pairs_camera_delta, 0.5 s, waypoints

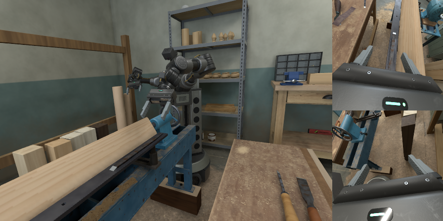R -294 -167 1530, -2 78 -63, -97 14 21, 110. L -50 17 647, -34 78 -53, -88 -6 46, 80. Camera 1082, -6 -97 -23

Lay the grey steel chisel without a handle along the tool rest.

R: position x=+0 y=+0 z=+0 | L: position x=+2 y=-4 z=-1 rotation rx=-0.4 ry=-0.5 rz=+0.0 grip=+1
